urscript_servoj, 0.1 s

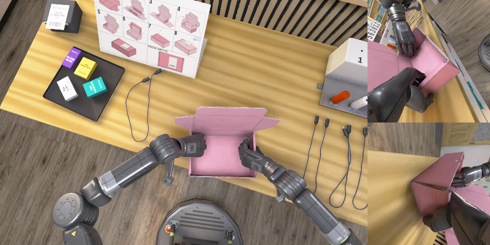R joints 39 39 -54 103 48 -46 -66, 521 -105 884, 76 -5 -65, -10 97 -20, 7, tips 14 35 124, 21 57 124, 4 55 125, -13 54 121, -27 56 109. L joints 58 39 -68 94 74 -60 -41, 486 120 881, 21 14 -97, -11 99 12, 10, tips 14 -37 120, 21 -59 122, 4 -66 122, -13 -69 122, -28 -72 109. Torso joints 343. Base. Camera 365 119 1823, 23 4 -97, 13 -99 -1
servoj([0.6815, 0.6767, -0.9505, 1.8005, 0.8325, -0.7954, -1.1490]) # right
rq_move(237) # right
set_thumb([0.014, 0.035, 0.124]) # right
set_index([0.021, 0.057, 0.124]) # right
set_middle([0.004, 0.055, 0.125]) # right
set_ring([-0.013, 0.054, 0.121]) # right
set_little([-0.027, 0.056, 0.109]) # right
servoj([1.0097, 0.6845, -1.1928, 1.6467, 1.2896, -1.0478, -0.7195]) # left
rq_move(228) # left
set_thumb([0.014, -0.037, 0.120]) # left
set_index([0.021, -0.059, 0.122]) # left
set_middle([0.004, -0.066, 0.122]) # left
set_ring([-0.013, -0.069, 0.122]) # left
set_little([-0.028, -0.072, 0.109]) # left
set_torso([0.343])
set_base([0.000, 0.000, 0.0000])

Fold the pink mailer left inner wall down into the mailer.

servoj([0.6597, 0.6757, -0.9533, 1.7946, 0.7997, -0.7593, -1.1551]) # right
rq_move(255) # right
set_thumb([0.014, 0.041, 0.122]) # right
set_index([0.021, 0.056, 0.124]) # right
set_middle([0.004, 0.053, 0.123]) # right
servoj([0.9301, 0.7367, -1.1237, 1.6428, 1.4300, -0.9313, -0.8566]) # left
rq_move(255) # left
set_thumb([0.019, -0.065, 0.108]) # left
set_index([0.020, -0.045, 0.117]) # left
set_middle([0.004, -0.060, 0.122]) # left
set_ring([-0.013, -0.063, 0.122]) # left
set_little([-0.028, -0.065, 0.109]) # left
set_base([0.000, 0.000, -0.0005])
